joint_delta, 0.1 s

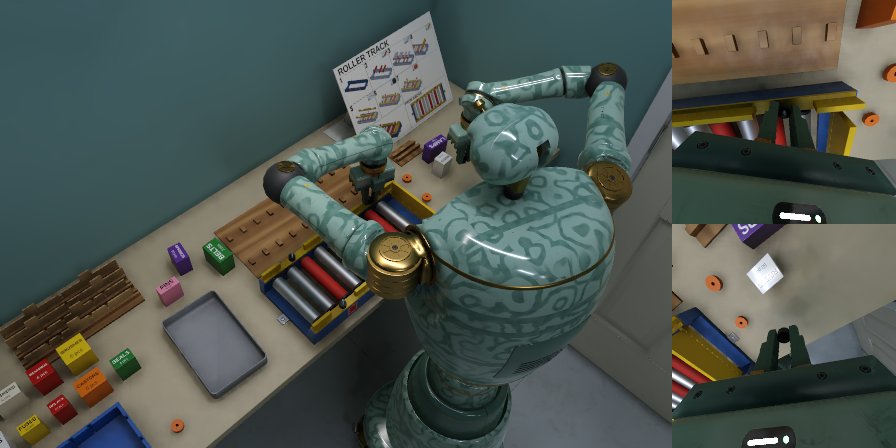R joints 110 44 -113 112 -112 88 -139, 444 -195 977, 0 0 -100, -1 -100 0, 16. L joints 94 26 -102 101 113 -93 104, 450 87 925, 0 0 -100, 0 -100 0, 17. Torso joints 338. Base. Camera -458 600 2134, 56 -26 -79, -40 -92 1

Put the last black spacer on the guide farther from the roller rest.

R500500500500500500500484 L495499499498493504499483 B500500500
